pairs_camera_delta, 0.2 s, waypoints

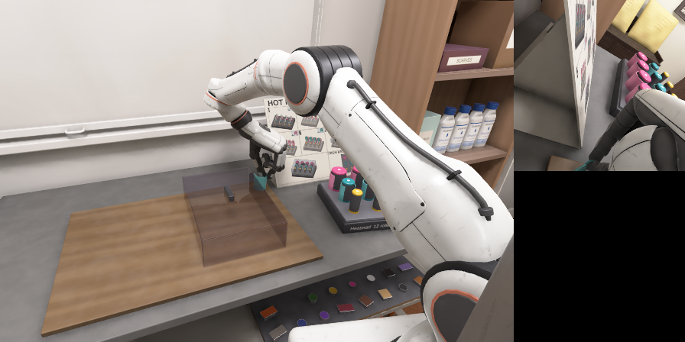R 32 10 983, -2 88 47, 100 0 5, 0, tips 21 57 176, 24 76 178, 9 61 100, -14 57 90, -30 57 81. Base. Camera 540, 2 -88 -47

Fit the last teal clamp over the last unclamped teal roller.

position x=+0 y=-10 z=-6 thumb thumb_x=+1 thumb_y=+9 thumb_z=-3 index index_x=+1 index_y=-9 index_z=-3 middle middle_x=+0 middle_y=+0 middle_z=-4 ring ring_x=+0 ring_y=+0 ring_z=-4 little little_x=+1 little_y=+1 little_z=-3 | base forward=+0 left=+0 turn_left=+0.0
